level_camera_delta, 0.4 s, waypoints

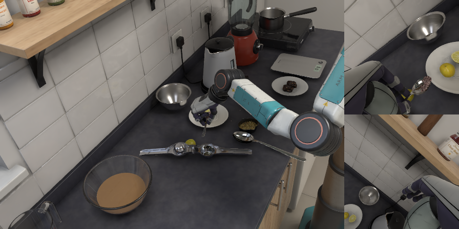R 165 366 1100, 0 100 0, -85 0 53, 93, tips 15 -10 122, 21 103 119, 4 105 123, -13 105 119, -28 102 98. L 35 786 936, 6 100 -2, 92 -7 -39, 1, tips 16 -38 122, 24 -55 121, 6 -53 123, -8 -29 64, -17 -31 57. Camera 894, -7 62 78, 99 11 0

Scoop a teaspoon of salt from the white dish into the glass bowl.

R500500500 L429490435500490501499t500489496i499505499m500506497r500500499l501500501
